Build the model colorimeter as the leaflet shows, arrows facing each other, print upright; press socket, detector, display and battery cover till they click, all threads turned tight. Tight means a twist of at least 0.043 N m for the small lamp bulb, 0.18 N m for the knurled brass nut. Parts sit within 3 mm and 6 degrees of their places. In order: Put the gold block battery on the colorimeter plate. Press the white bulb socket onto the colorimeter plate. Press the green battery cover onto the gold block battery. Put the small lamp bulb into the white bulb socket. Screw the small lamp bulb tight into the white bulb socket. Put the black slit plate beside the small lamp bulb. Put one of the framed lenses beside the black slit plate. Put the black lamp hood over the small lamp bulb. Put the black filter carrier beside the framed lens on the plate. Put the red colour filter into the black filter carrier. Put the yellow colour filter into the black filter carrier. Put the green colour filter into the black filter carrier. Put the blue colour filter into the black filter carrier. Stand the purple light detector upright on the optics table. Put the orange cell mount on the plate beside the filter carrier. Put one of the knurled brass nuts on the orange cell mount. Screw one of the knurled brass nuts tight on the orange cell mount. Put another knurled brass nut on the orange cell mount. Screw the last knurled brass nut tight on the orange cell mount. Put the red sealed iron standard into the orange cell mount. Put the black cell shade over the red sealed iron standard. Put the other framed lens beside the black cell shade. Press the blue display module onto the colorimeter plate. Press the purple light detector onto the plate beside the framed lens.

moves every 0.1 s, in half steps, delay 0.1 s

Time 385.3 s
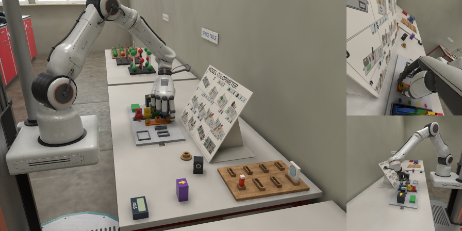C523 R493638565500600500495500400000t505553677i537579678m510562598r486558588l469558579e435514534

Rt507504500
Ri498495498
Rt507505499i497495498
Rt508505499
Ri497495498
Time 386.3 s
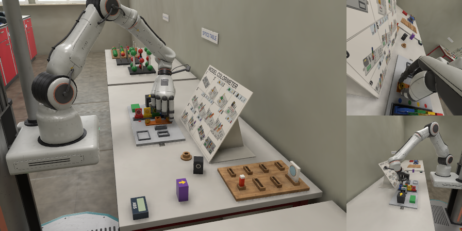C523 R493638565500600500495500400002t508549677i534582678m510562598r486558588l469558579e435514534

Rt497497500i503504500
Rt499496500i501505500
Rt504494500i496506500
Rt510494500i491505500
Rt513495500i488504500
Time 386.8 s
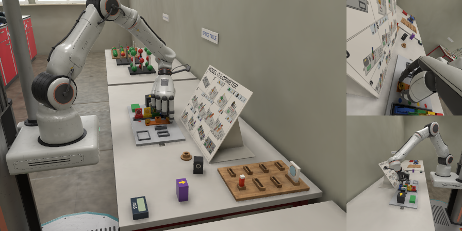C523 R493638565500600500495500400011t509544677i533588678m510562598r486558588l469558579e435514534

Rt499501500i501500500
Rt501501500i499501500m500500504r500500502l500499501
Rt505500500i496502500m499499507r500498504l500500502
Ri493502500r500499504l500500502
Rt504507500i496498500r500500503l501498504
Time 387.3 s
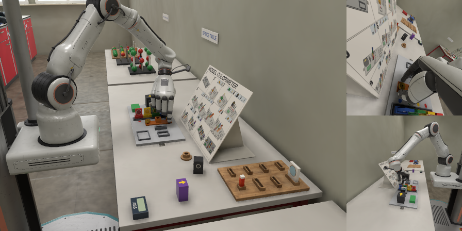C523 R493638565500600500495500400014t521541677i523592678m509561605r486556592l469557581e435514534

Rt501507500i499495500
Rt500506500i500494500
Rt500500499i501494500
Rt500505498i500497499
Rt500509498i500494498m500500498r500500498l501501499
Rt501512497i501493497m500499495r500500496l501501496
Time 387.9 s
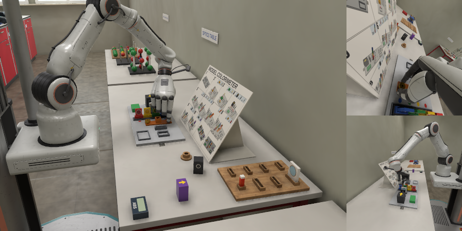C523 R493638565500600500495500400009t521544677i522587679m509561605r486557593l470555584e435514534

Ri501493498m500500495r500500496
Rm500500495r500500496l501501496
Rm500500495r500500496l501501497
Rm500500496r500501496l501501497
Rt500510498m500500496r500501496l500501497
